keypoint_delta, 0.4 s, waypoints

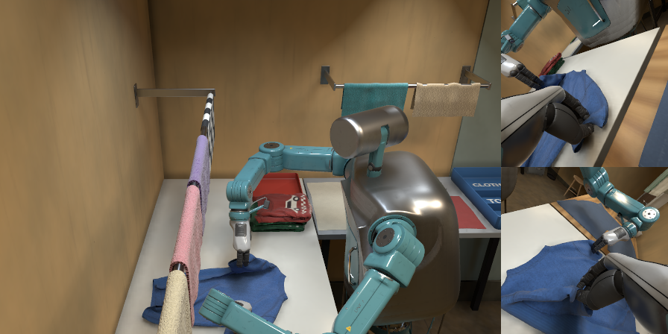R -17 897 1135, 1 99 16, -3 16 -99, 0, tips 15 41 123, 20 55 124, 4 54 124. L -22 972 913, 1 100 3, -38 4 -92, 0, tips 15 -40 122, 20 -55 124, 5 -55 124. Base. Camera 986, 0 45 89, 100 0 0

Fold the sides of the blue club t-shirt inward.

R501514473505497516501501507t503515494i500490496m500498499 L500503501499500499499500499t502487495i500508497m500503499 B500500500
